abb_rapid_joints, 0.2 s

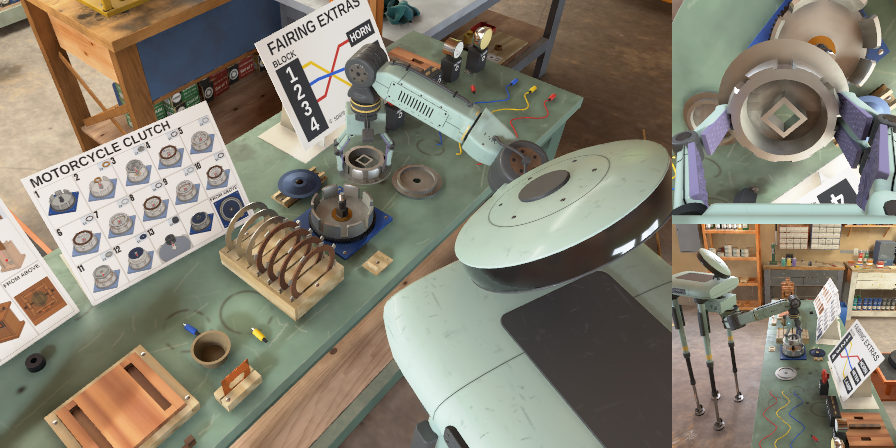R joints 56 112 -75 83 111 -106 58, 743 -91 976, 0 0 -100, 42 91 0, 97. Torso joints 548. Base. Camera -158 423 1837, 63 -30 -72, -45 -89 -1
MoveAbsJ [55.7,112.4,-75.5,83.5,111.3,-106.1,58.5], vmax, fine, tool0;
g_MoveTo 96.6;
Set_torso [547.5];
Set_base [0.0,0.0,0.0];

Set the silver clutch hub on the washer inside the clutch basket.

MoveAbsJ [55.7,112.4,-75.4,83.3,111.4,-106.1,58.4], vmax, fine, tool0;
g_MoveTo 85.2;
Set_base [-10.6,24.4,0.8];
